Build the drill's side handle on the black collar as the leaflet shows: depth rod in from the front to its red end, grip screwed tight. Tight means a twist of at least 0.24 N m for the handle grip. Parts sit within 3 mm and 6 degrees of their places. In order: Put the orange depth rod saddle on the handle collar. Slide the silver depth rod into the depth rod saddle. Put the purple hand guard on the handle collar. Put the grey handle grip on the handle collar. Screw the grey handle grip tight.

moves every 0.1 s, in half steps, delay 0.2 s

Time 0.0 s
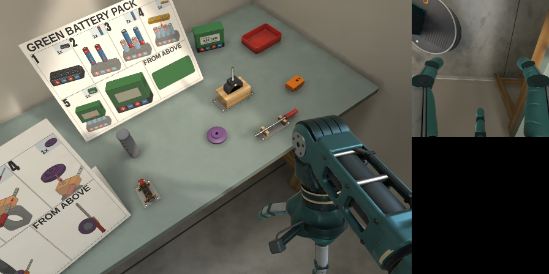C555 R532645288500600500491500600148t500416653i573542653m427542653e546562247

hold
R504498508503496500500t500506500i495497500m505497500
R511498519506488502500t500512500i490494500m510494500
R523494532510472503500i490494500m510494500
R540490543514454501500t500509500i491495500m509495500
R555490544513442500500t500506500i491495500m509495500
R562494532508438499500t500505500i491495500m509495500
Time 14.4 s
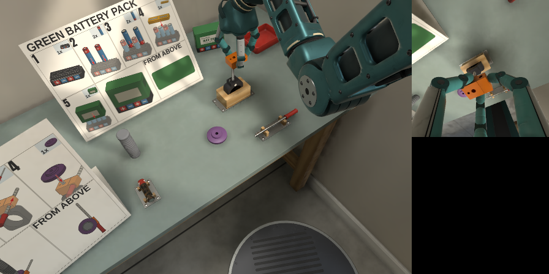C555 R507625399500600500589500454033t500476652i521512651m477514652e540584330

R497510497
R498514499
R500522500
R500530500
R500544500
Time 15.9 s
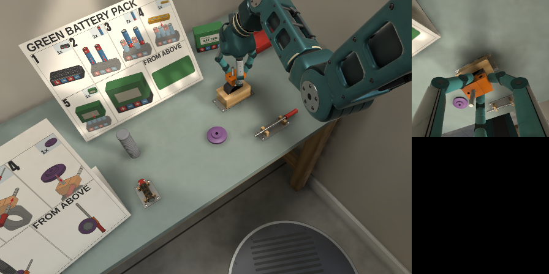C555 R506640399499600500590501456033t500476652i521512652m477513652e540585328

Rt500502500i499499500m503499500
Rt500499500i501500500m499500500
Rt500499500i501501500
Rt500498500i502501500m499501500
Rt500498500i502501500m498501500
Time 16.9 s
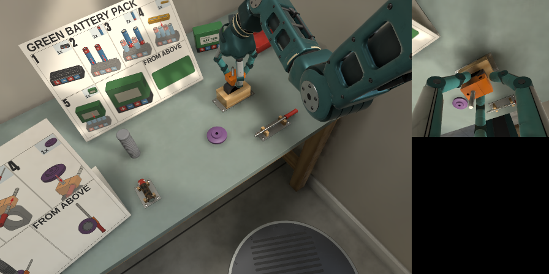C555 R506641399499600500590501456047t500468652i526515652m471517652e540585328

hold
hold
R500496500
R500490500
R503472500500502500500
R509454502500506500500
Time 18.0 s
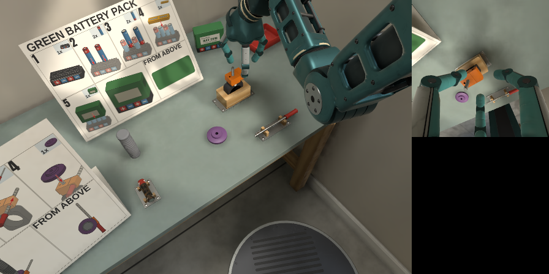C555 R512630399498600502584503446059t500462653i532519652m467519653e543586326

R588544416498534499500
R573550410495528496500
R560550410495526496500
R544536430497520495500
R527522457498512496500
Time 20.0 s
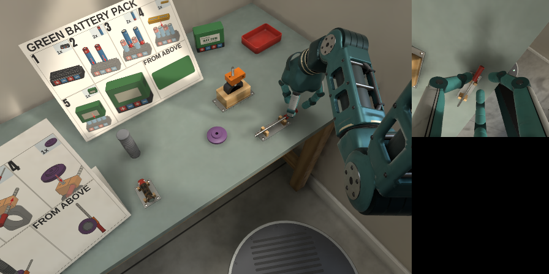C555 R543648372500600500553500415034t500475652i522513652m478512652e549591291

R500536500t500502499i497498499m502499499
R498526499t500500501i500500501m499500501
R498514499t500501499i498499499m503498499
Rt500499501i501501501m499501501
R500502500
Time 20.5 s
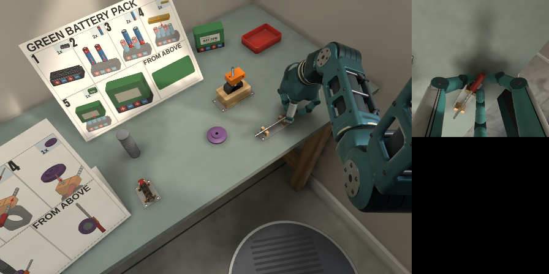C555 R544656372500600500553500415029t500477652i520511652m480511652e549591292

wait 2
Rt500502500i498499500m502499500
Rt500508500i493496500m507496500
Rt500505500i497498500m503499500
Rt500504499i494497498m505497498
Rt500507496i490494495m510494495
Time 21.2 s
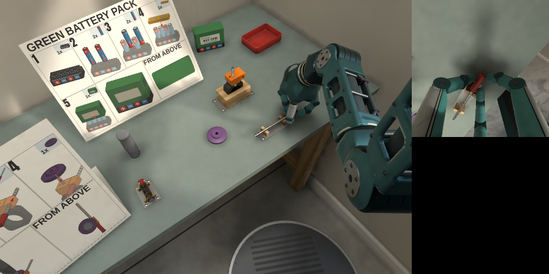C555 R544656372500600500553500415023t500480652i517510652m483510652e549591292

Rt500511495i486492493m514492493
Ri489494494m511494494
Rt500511495i493496497m508495496
R500498500i496497498m505496497
R500492500i497497499m505496498
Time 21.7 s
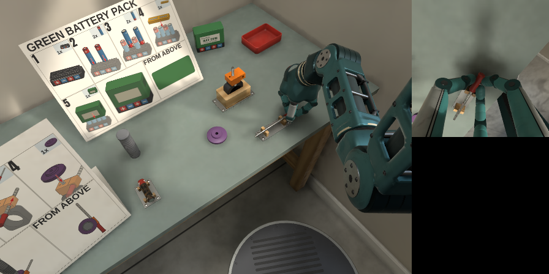C555 R544656372500600500553500415012t500481652i510506649m490506649e549591292

R500484500500498500500i497497498m504496498
R500466500501494498500i497496498m504495497
R500450500501488496500i497496498m504495497
R494444498503468493500i497496498m504494497
R488446496506448487500i498495498m504494497
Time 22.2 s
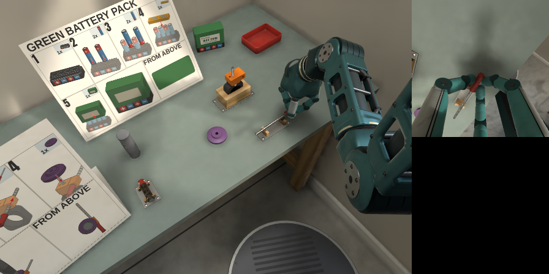C555 R544651372501600501556500417012t500481652i510506650m489506650e549591291

R485458496508430481500i498495498m503494497
R484470495510418478500i498495498m503494497
R484478495510414478500t500512494i498494498m503493497
R487482494509412476500i499494498m503493497
R489488494509412476500i499494498m502493497
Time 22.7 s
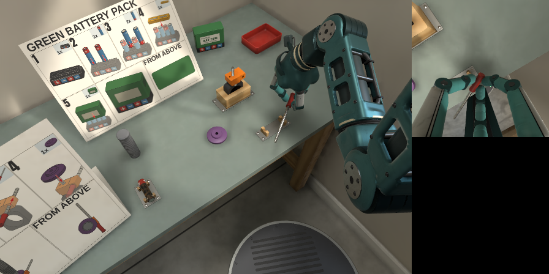C555 R541640371513598513592493461012t500481652i510506650m489506650e550591292

R491492492510412475500i499494498m502493497
R491496492510414475500i500494499m502493498
R491500492509414476500i500494499m502493498
R492504494509414476500i500494499m501492498
R495508493510412475500t500513494i500494499m501492498
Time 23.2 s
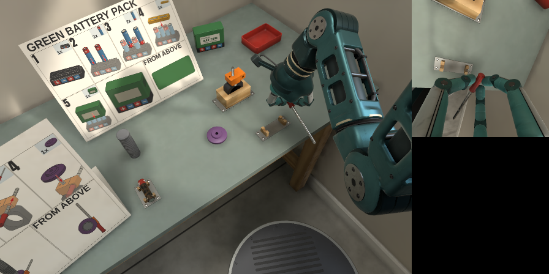C555 R538637370516592535588470536012t500481652i510506650m489506650e550591292

R495512493510412475500i500494499m501492498
R494514495509412476500i501494499m501492498
R493514497509412476500i501493499m501492498
R494514495507412475500i501493499m501492498
R495512493504412475500i501493499m501492498
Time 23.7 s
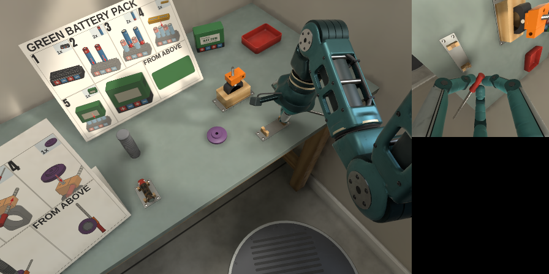C555 R536640369500586551528451582012t500481652i510506650m489506650e551591290

R495510493502412476500i501493499m501492498
R494508495499412479500i501493499m501492498
R494504495496412479500i501493499m501492498
R494500495496410479500i501493499m501492498
R494498495495410481500i501493499m501492498
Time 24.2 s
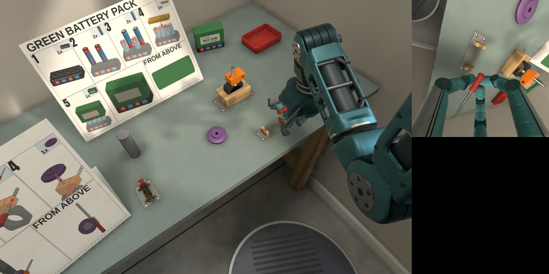C555 R534642367480586546458450575012t500481652i510506650m489506650e551591289

R494496495491410482500i501493499m501492498
R494492495490410484500i501493499m501492498
R494490495490410487500i501493499m501492498
R492490494490412490500i501493499m501492498
R492490494491416492500i501493499m501492498
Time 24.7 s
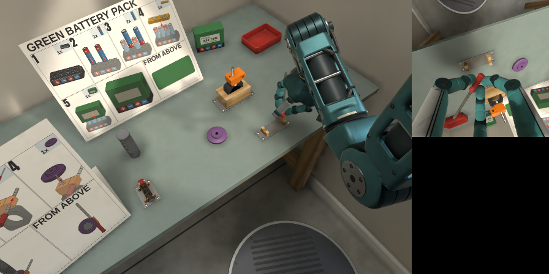C555 R532642365467593514407465512012t500481652i510506650m489506650e550592295

R495492493492422494500i501493499m501492498
R497494495493440497500i501493499m501492498
R498496496494462498500i501493499m501492498
R497498497498482499500i501493499m501492498
R498498499500494500500i501493499m501492498
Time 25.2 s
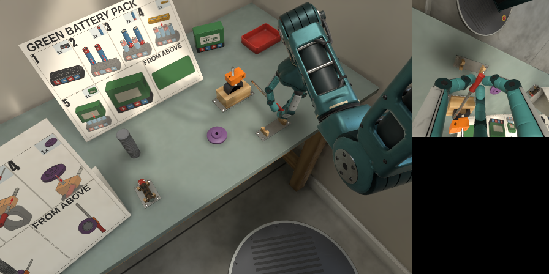C555 R531640363473595485417469453012t500481652i510506650m489506650e549591300

Ri501493499m501492498
Ri501493499m501492498
Ri501493499m501492498
R499500502i501493499m501492498
R497500503498498499500i501493499m501492498
R495498506i501493499m501492498
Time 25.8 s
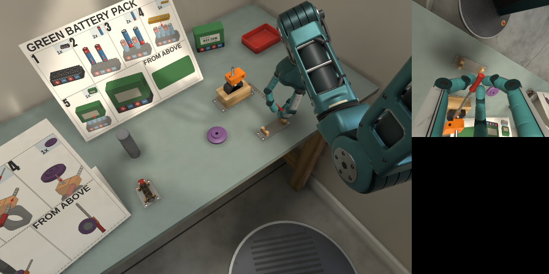C555 R531639362474595483420469449012t500481652i510506650m489506650e548591300

R494496511498498499500i501493499m501492498
R490498515i501493499m501492498
R488500521i501493499m501492498
R486500524i501493499m501492498
R485498522i501493499m501492498
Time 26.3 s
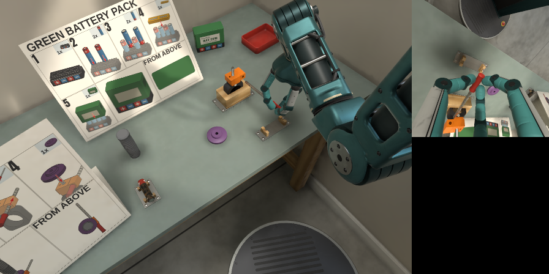C555 R529639365475595482420469448012t500481652i510506650m489506650e547591303

R486498517i501493499m501492498
R490500512i501493499m501492498
R493498512502500501500i500493499m500493498
R495498509i500493499m499493499
Ri500493498m498494499
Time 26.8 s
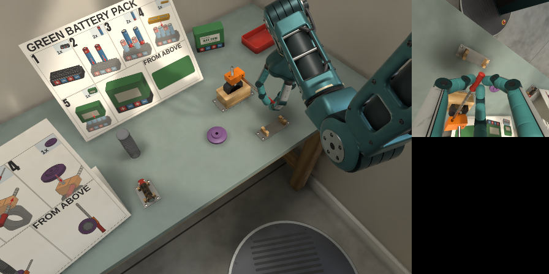C555 R526639369475595481420469449011t500481652i511506650m491505649e546590309

Rt500513493i501493498m498494499
Rt500514493i501493498m498494499
R499500502i501493498m498494499
R501500496i500493499m499494500
R506500489t500511495i500493499m499494500
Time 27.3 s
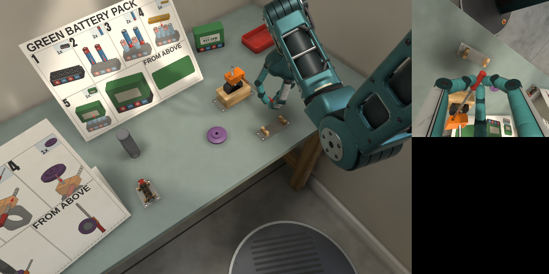C555 R526639370475595481420469449009t500484651i510506649m491505649e545590309

R511500483t500508496i493496496m507496496
R514498483
R511500486
R506500492t500511495i495497497m505497497
hold
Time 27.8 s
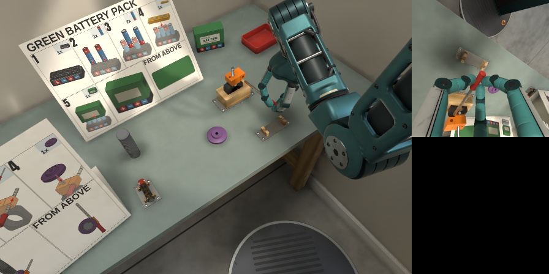C555 R528639366475595482420469448010t500481652i509505649m491505649e547591306

R500500500
hold
hold
R500500503502500501500t500512495i496496498m504496497
R498500506505502504500i496496498m504496498
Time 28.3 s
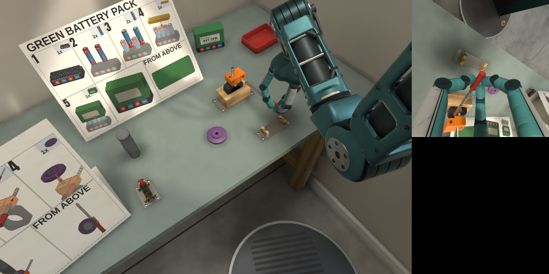C555 R529639366475595482420469448010t500480652i509505649m491505649e547591305

R498500509508502506500i496496498m504496498
R498500509509502505500i496496498m504496498
R498500506507502503500i496496497m504495497
Ri496495497m504495497
Ri497495497m503495497
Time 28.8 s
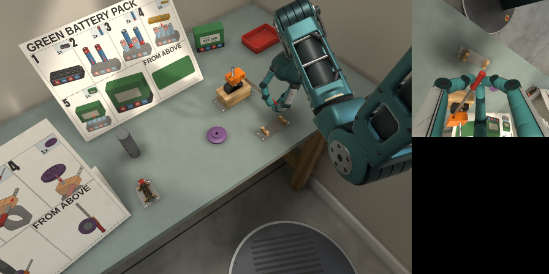C555 R528639368472595487420469448011t500480652i509505649m491505649e548591303

Ri497495497m503495497
Ri497495497m503495497
Ri497495498m503494497
R499500502t500513494i498495498m503494497
R496498505i498495498m502494497
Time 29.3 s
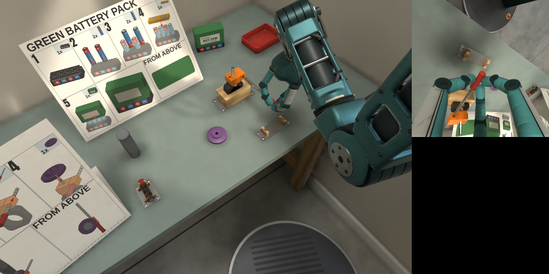C555 R528639368471595488420469448011t500480652i509505649m491505649e548591303

R495498506i498494498m502494498
R494500511t500512495i494496496m506497496
R493500512
R493500512
R492500509
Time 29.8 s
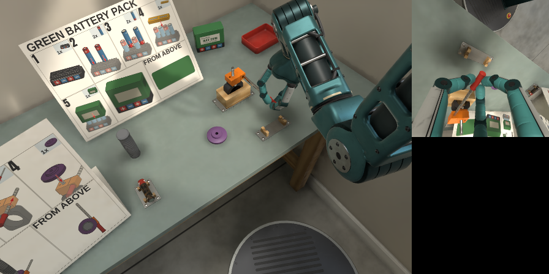C555 R527639370471595488421469448011t500480652i509505649m491505649e547591304

hold
hold
R500500500
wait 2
R495498509499498502500
R488498521496498505500
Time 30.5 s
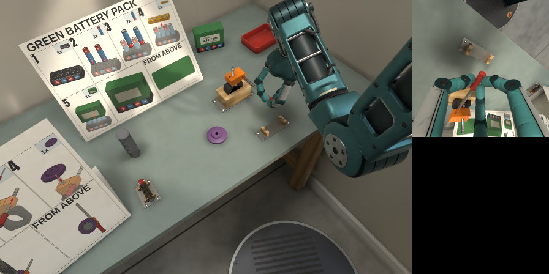C555 R526639371471595488420469448010t500480652i509505648m491505648e547591306

R475498541494500508500
R465498559493502512500
R459498567490500515500
R459500567490500515500
R465500556494500511500
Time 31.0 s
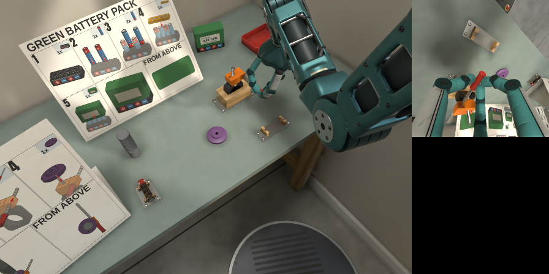C555 R520639381464592483423461449010t500480652i509505648m492505648e544589316

R475498541497500507500
R483498525
R492498514
hold
hold
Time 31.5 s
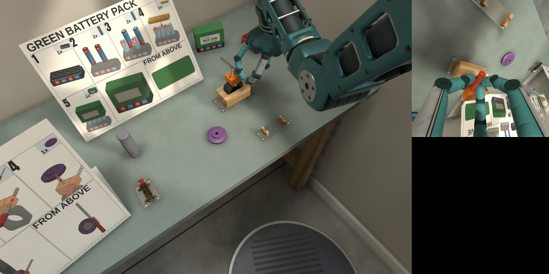C555 R512639392458588478427453451010t500480652i509505648m492505648e540583332

R499500502t500504498m505497498
Rt500496499
hold
Rt500496499i497498499
Rt500496499i496498498
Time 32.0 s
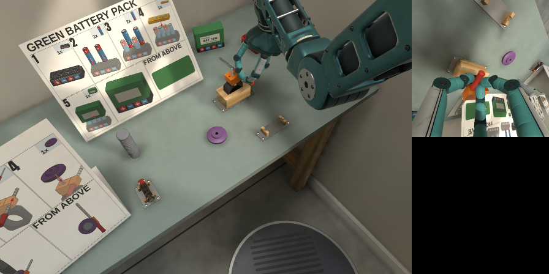C555 R512639393458588479427453451009t500477652i507504647m493504648e540583332

Rt500495499
Rt500493500
Rt500492501
hold
Rt500497501
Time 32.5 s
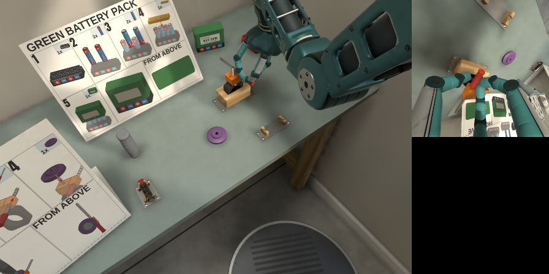C555 R512638393458588479427453451014t500469651i507504647m493504648e540583332

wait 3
R500498497
R501492496
R503484497
R506468499
R507452498501498498500
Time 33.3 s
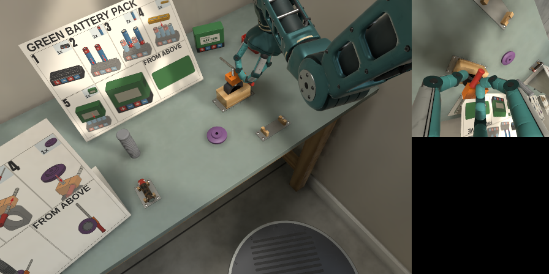C555 R512638392458588479427453451017t500465653i507504647m493504648e540583332

R497446488504488495500
R481456469510474490500
R459484446521456483500
R439514426528442478500
R430542415529432477500
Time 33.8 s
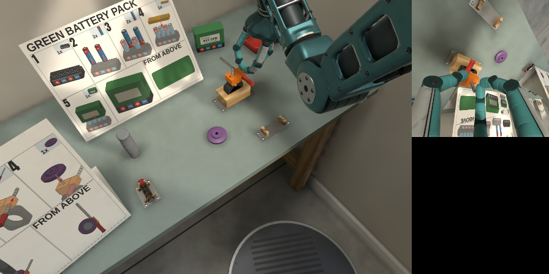C555 R511627389463590479430458443017t500465653i507504647m493504648e539584330

R430558415530428478500
R435560417529428480500
R444556427524432483500
R459542446517448488500
R475528464511466493500
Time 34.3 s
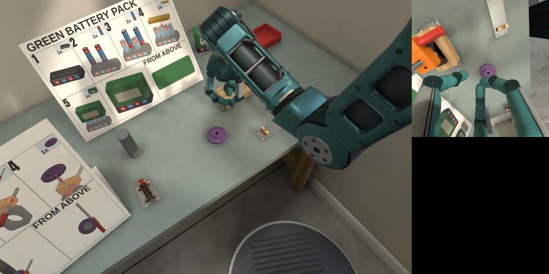C555 R495637369493599492473490404017t500465653i507504647m493504648e538590309

R488514483504484498500
R497506495502496501500
hold
R502500501
hold
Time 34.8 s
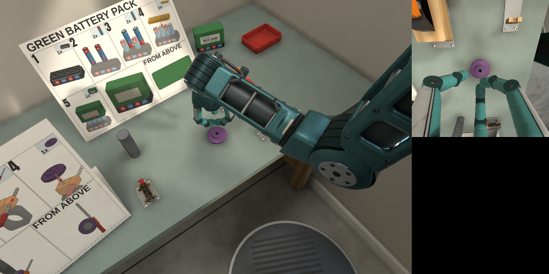C555 R489644360500600500500500400017t500465653i507504647m493504648e541591303

hold
R500504500t500504500i521512505m479512505
R500510500t500498500i526515505m474515505
R502516501t500492500i528516504m472516504
R500520503t500489500i519511501m481511501
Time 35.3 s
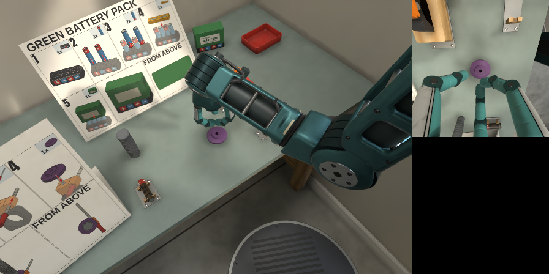C555 R489644361500600500500500400019t500466653i509505648m491505648e541591302

R500524503
R499524502
R500526500
R500530500
R500536500
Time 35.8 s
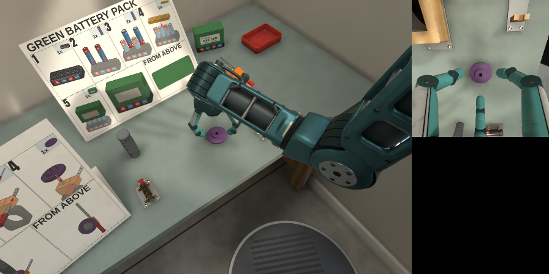C555 R489650361500600500500500400071t500456653i538522652m462522653e541591303

R500538500
R500528500
R500516500
hold
hold
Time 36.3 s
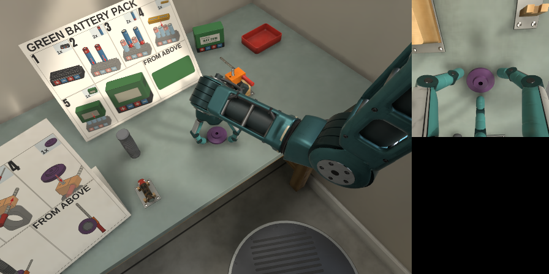C555 R489658361500600500500500400072t500456653i538522652m462522653e540591303

Rt500503500i498499500m502499500
Rt500505500i496498500m504498500
Rt500505500
Rt500505500i496498500m504498500
Rt500505500i496498500m504498500
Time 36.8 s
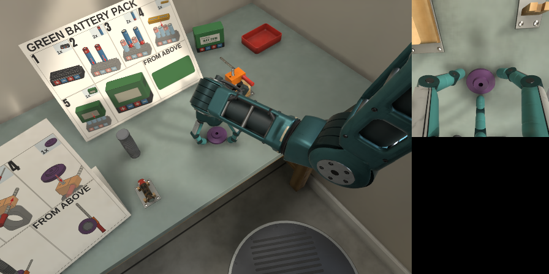C555 R489659361500600500500500400067t500459653i537521652m463521652e540591303

Rt500505500i496498500m504498500
Rt500505500i496498500m504498500
Rt500505500i496498500m504498500
Rt500505500i496498500m504498500
Rt500501500i501500500m504497500
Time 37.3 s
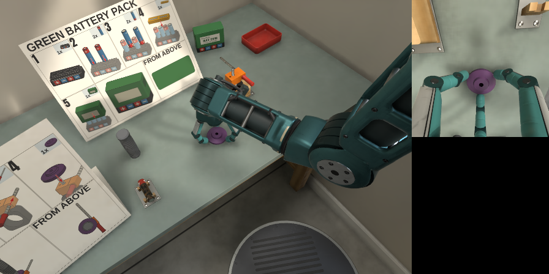C555 R489659361500600500500500400055t500467653i532518652m468519652e540591303

Rt500503499i496498499m504498499
R500502500t500507498i492495498m508495498
Rt500509497i489494497m510494497
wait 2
R500498503
R500490503
R499472502
R500450503500502500500
R505426517501504498500
R508408535503508497500
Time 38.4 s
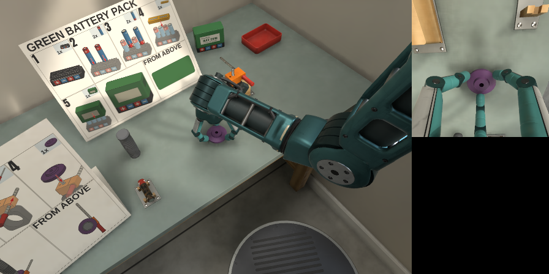C555 R489657361500600500499500400051t500469652i530518652m469518652e540591303

R513402557504514498500
R520404577504518498500
R529410592504522498500
R536420596504522498500
R540446591500524500500
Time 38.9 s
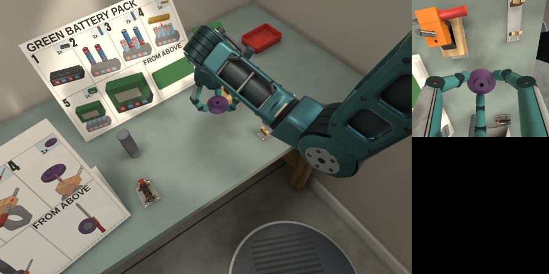C555 R492633373501600503490503401051t500469652i530518652m469518652e536589309

R540478581496522502500
R532506556494516501500
R522518533496510502500
R509514515499506502500
R502506504
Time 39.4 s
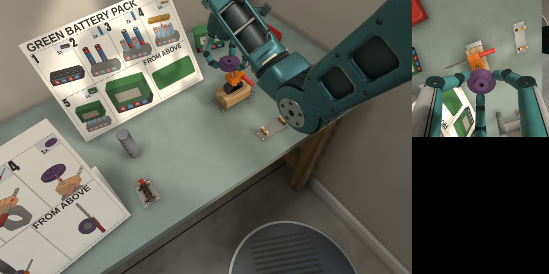C555 R501622393501600501472502404051t500469652i530518652m469518652e531584324

hold
R501500498
hold
R502500501
R500502503
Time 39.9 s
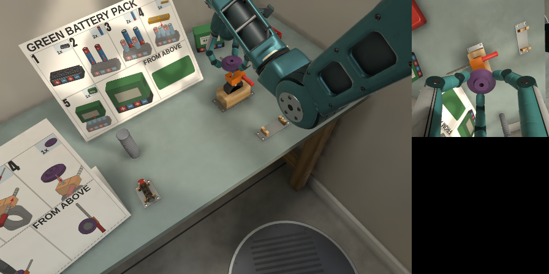C555 R503624396500600500468500405051t500469652i530518652m469518652e531584325

R502506504
R502508504498500499500
R503512503
R502518501
R500526500
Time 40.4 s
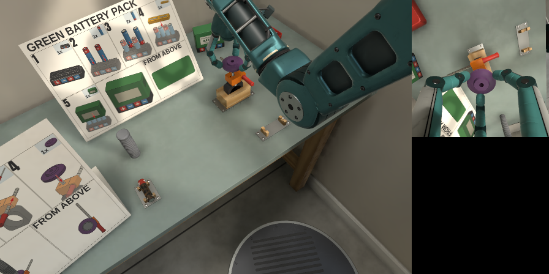C555 R503625397501600500468500405051t500469652i530518652m469518652e531584326

R500530500
R500530500
R500524500
R500516500
R500510500
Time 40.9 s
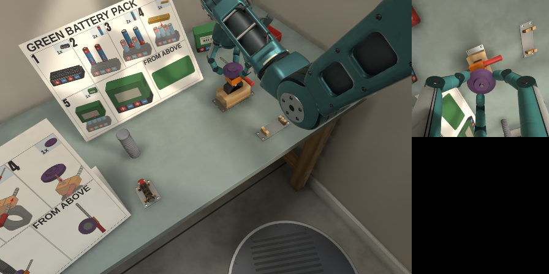C555 R503632397501600499468499405051t500469652i530518652m469518652e531584325

R501506498
hold
R500502500
hold
hold
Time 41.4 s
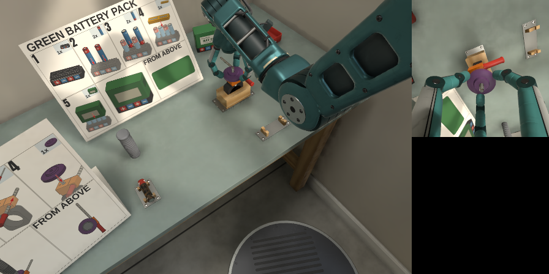C555 R503635397501600499468500405051t500469652i530518652m469518652e532584325

Rt500507498i492495498m509495497
hold
R502508501t500504499i493496498m507496498
Rt500502500i495497499m505497499
Rt500494501i502501500m498501500
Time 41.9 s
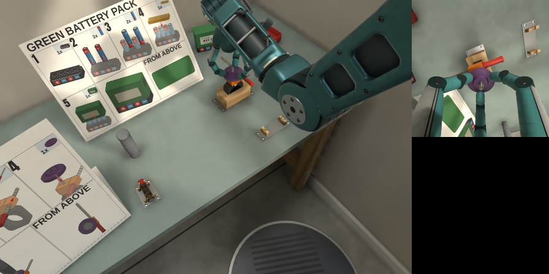C555 R503634397501600500468500405039t500475650i525515651m474515651e532584325

Rt500486502i508505502m491505502
Rt500483502i511506502m489506502
Rt500487501i510506502m490506502
Rt500494500
Rm498501500
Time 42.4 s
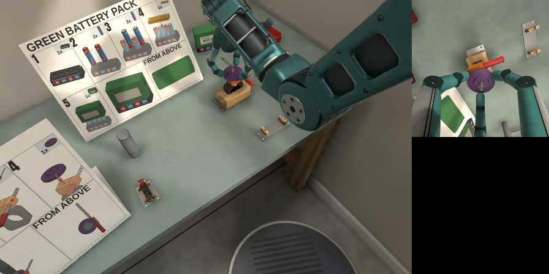C555 R503634397501600499468500405056t500464652i531518652m468518652e532584325

hold
hold
R500498500
R497488500
R493470497499498502500
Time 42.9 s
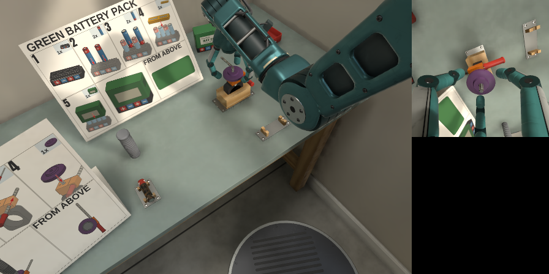C555 R503635397501600499468500405068t500458652i537521653m464521653e532584325

R478456490499490502500
R456450478498482499500
R431456465498472499500
R408470455497462500500
R396482445496458499500
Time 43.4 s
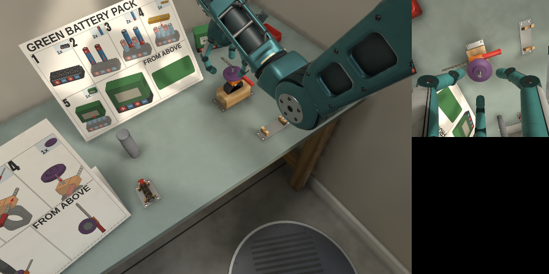C555 R498627395501600499475499403068t500458652i537521653m464521653e530584325

R391488441496456499500
R391492438496456502500
R394494438497456503500
R397498433497456503500
R395500429497456503500
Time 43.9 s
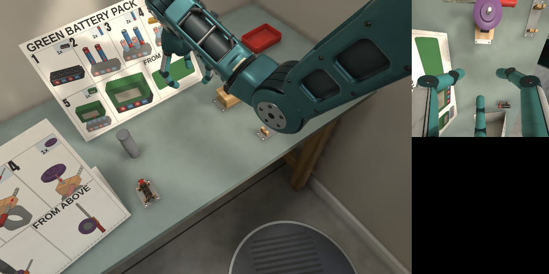C555 R471621380502600497513496401068t500458652i537521653m464521653e520582322

R400506427499456504500
R405514426502456504500
R412526427502458504500
R421532432502460504500
R438534443503468503500
